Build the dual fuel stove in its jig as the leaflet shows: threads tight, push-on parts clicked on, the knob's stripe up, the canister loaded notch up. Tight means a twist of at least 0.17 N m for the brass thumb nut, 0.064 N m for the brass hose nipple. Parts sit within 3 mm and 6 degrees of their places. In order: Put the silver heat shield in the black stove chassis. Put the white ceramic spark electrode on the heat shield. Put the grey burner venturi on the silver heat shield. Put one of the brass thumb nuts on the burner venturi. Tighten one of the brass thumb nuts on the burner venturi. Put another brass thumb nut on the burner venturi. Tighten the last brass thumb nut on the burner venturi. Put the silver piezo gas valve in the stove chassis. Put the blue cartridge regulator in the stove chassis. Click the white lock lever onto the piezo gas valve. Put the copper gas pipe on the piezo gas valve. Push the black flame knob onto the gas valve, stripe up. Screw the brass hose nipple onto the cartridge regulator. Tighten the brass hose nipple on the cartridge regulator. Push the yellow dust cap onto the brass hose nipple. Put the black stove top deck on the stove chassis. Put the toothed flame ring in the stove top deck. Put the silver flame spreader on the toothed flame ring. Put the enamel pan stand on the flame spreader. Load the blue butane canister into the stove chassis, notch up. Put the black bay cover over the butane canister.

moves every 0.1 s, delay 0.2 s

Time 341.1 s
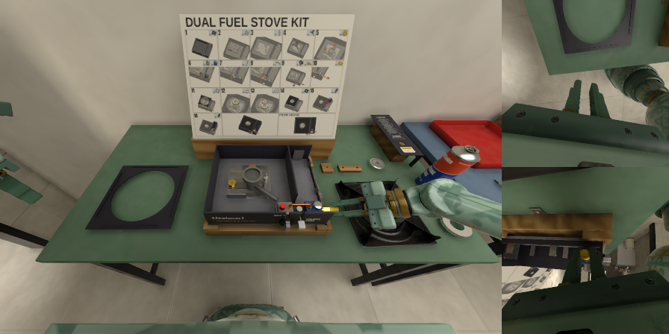C550 R559617308420558516498525403015e637557242 L395575294500600498594499466016e363539233 E500550

hold
hold
R498500500
R501500500
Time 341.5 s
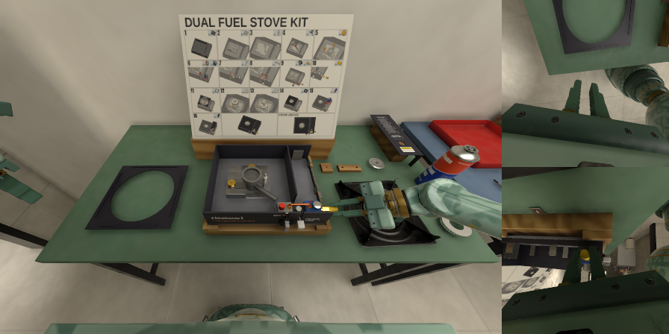C550 R559617308420558516498525403015e637557242 L395575294500600498594499466016e363539233 E500550

R502500500500500501500
R503500500
R503500500
hold
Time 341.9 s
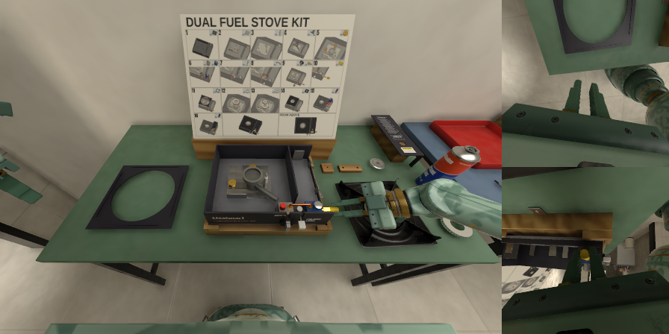C550 R560617308419557516498525403015e638557242 L395576294500600498594499466016e363539233 E500550

hold
R502500500500500500512
hold
hold
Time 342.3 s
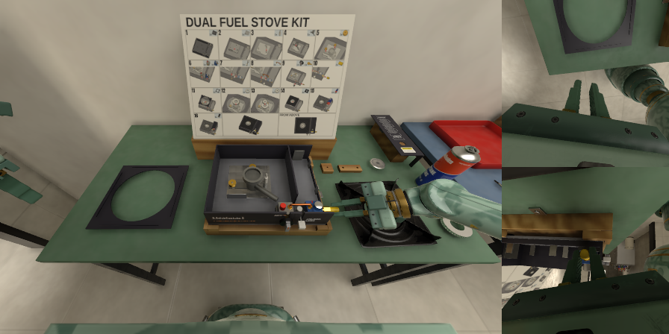C550 R560617308419557516498525403020e637557242 L395576294500600498594499466016e363539233 E500550

hold
R503500499
R508499499
R515499500
